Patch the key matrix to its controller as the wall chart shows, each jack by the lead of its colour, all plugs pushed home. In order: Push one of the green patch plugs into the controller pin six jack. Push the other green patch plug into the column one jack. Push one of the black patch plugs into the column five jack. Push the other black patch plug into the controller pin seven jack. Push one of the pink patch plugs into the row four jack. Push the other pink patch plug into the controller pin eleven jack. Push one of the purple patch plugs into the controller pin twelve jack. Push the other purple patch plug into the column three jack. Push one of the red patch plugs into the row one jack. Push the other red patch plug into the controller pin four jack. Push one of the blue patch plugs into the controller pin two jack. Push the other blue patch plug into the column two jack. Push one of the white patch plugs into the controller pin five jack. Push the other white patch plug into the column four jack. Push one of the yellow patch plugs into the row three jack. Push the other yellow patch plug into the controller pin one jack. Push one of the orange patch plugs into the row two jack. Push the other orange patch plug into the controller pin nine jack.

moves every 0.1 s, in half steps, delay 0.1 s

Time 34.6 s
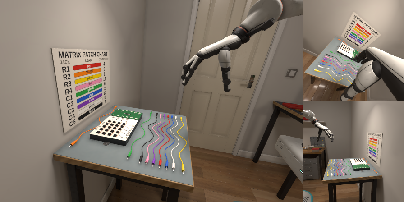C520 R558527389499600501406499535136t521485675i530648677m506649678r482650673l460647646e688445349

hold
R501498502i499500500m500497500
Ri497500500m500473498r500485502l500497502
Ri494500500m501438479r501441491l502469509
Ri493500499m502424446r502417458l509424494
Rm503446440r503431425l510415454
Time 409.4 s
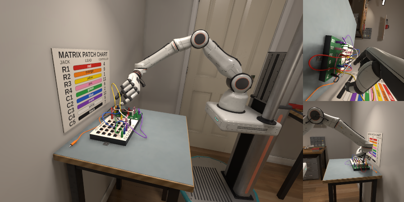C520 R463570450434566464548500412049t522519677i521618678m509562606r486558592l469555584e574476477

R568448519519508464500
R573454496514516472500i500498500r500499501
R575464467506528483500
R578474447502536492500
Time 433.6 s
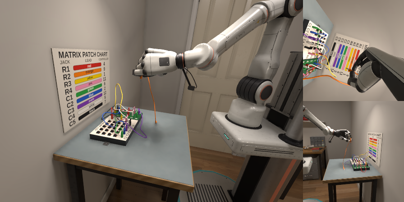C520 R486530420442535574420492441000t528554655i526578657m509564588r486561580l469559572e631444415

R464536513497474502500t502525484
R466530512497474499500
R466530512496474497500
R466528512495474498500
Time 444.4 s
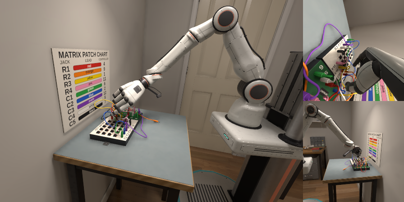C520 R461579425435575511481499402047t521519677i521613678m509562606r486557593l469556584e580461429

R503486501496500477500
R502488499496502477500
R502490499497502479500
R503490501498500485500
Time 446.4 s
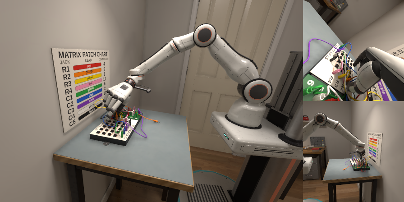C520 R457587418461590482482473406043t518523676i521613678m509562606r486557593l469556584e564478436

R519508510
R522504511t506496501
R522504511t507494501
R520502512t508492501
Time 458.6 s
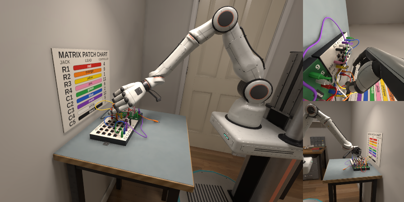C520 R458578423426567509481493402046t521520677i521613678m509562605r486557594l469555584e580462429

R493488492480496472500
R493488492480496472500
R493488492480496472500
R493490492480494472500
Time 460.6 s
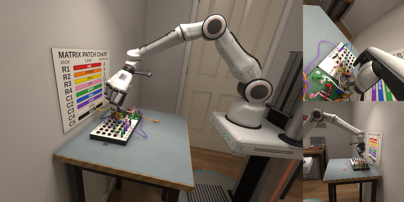C520 R461575427476596513481509402046t521520677i521613678m509562605r486557594l469555584e570469429

R510512513524500494500
R507514508516500496500
R505512504510500497500
R504506500
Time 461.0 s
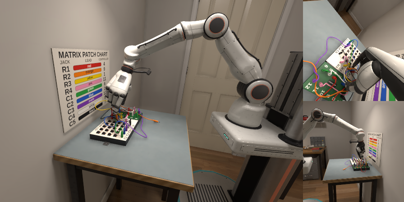C520 R463578431481594528481525405046t521520677i521613678m509562605r486557594l469555584e570469426

R503500501503500501500
R503498501
hold
hold
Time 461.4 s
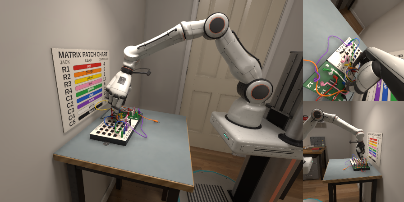C520 R463578431481594530481526405046t521520677i521613678m509562605r486557594l469555584e570469426

hold
R503508501
R503520501502500499500
R503530501504500500500
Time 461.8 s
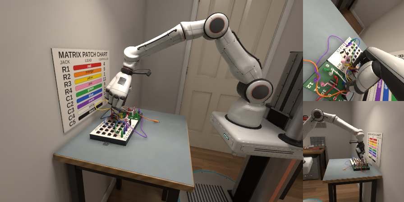C520 R463581431482594530481527405046t521520677i521613678m509562605r486557594l469555584e569470426

R503532501504500500500
R504528500
R504520500503500501500
R507512501
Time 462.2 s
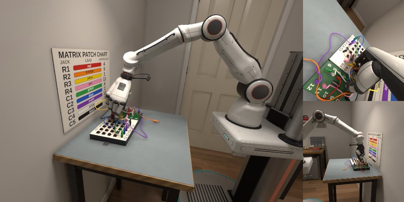C520 R464586431482593532481529406046t521520677i521612677m509562605r486557594l469555584e568471426

R513510502
R517510502
R518510499i502502501
R518508499
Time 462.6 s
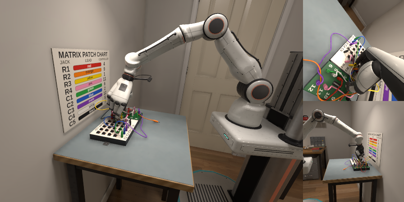C520 R465587431480593532480528406045t521520677i519611677m509562605r486557594l469555584e569470425

R520508498i503502501
Ri504503501
R511508499
hold
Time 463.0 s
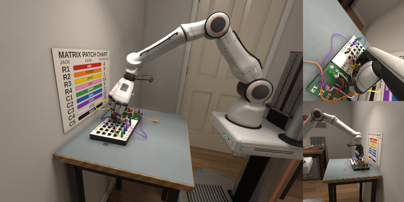C520 R466586430480593532480528406046t521520677i521612678m509562605r486557594l469555584e570468425

R508506498i504503500
R506500499
R504492500i503504500
R499480498
R493468499
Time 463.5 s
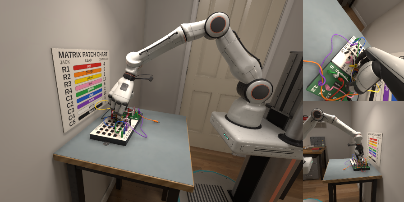C520 R466584430481593533481529406047t521520677i524615678m509562605r486557594l469555584e571468425

R491464500
R494472501i499500500
R496482500i498498500
Ri498498500
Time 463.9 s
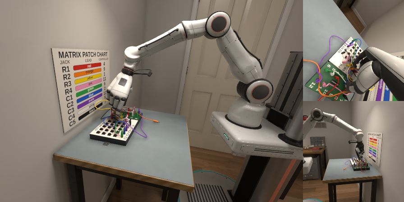C520 R464579430482593533481529406047t521520677i523615678m509562605r486557594l469555584e571468425

hold
Ri499499500
R503500501
R501510502
R499520503497500499500
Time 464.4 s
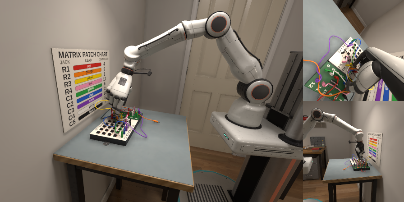C520 R464581430482593533481529406046t521520677i521613678m509562605r486557594l469555584e571468425

R497528504
R498532505498500501500
R502528503498498501500
R505520502498494501500
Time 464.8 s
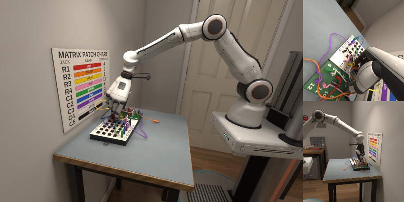C520 R464587431482593531482528406046t521520677i521613678m509562605r486557594l469555584e568471426

R509510500499484503500
R516510500500474500500
R522508499501470497500
R522508499501470497500i502503501
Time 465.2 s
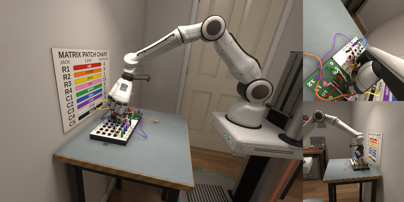C520 R465587431476593527497527404045t522520677i520611677m509562605r486557594l469555584e567472427

R521508497501472497500
R519506496503476496500i503504501
R515508498503484496500t499501500i503505501
R509508500
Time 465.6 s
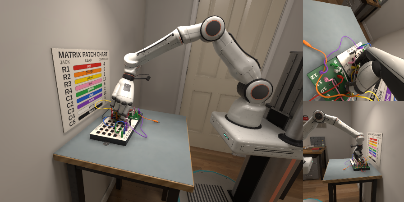C520 R467587430471593523512527404045t522519677i520610678m509562605r486557594l469555584e567472427

Ri503506501
Ri503506500
R509508500t500502498i502501495
R506506499503502498500t500506492i501494485
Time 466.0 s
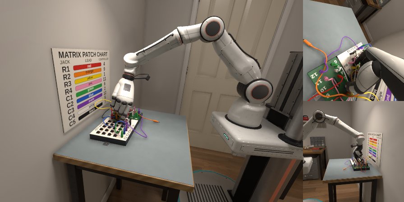C520 R467588430472593523512527404044t521521675i522611675m509562605r486557594l469555584e567472428

R502498499503506498500t501511483i502489480
R497480499502512499500t501508483i502488485
R496466500500516500500t500502491i499502502
R495456498499518503500t501504494
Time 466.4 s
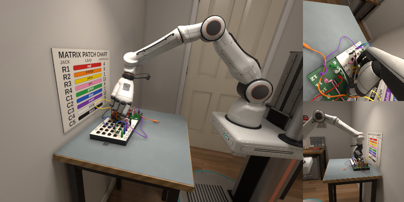C520 R467585430475593526504528404030t523530658i523602660m509562605r486557594l469555584e568471427

R495452496498516505500t502510496
R499462494493512513500t502511497
R501478493490506524500
R503490494489502529500
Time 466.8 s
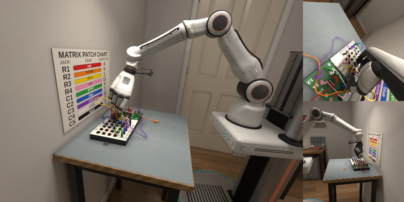C520 R465577428468592524492523403022t524541655i522606665m509562605r486557594l469555584e575465426

R505496493487500535500
R503498494488500536500
R503498494488502536500t500501500
R502498492490504535500
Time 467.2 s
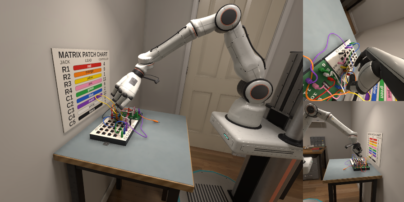C520 R464576426443580517486510402021t524542655i522606665m509562605r486557594l469555584e583459427

R502500492490504535500t500505500
R502502492492504534500t500503497i501489497m500500498r500500498l501500499
R501506493492504532500t500496500i501498496m500500501r499500500l501500500
R500512496497502527500t500497500i502495492m500500501r500500501
